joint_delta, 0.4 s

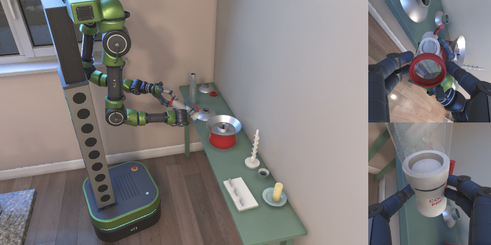R joints 13 -15 97 45 -77 -42, 490 -132 810, 77 59 -23, 47 -28 84, 39, tips 0 -29 145, 12 28 146, -12 27 146. L joints -41 -26 112 155 -10 13, 404 -60 885, 67 -48 -57, 28 -54 79, 47, tips 0 33 146, 12 -32 147, -12 -32 147. Torso joints 633. Base. Camera -201 -1447 1806, 36 73 -58, 89 -45 -1

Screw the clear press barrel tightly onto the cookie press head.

R500500501500499501485t500532488i500473490m500474491 L514499502325482642479t500476493i500518496m500519496
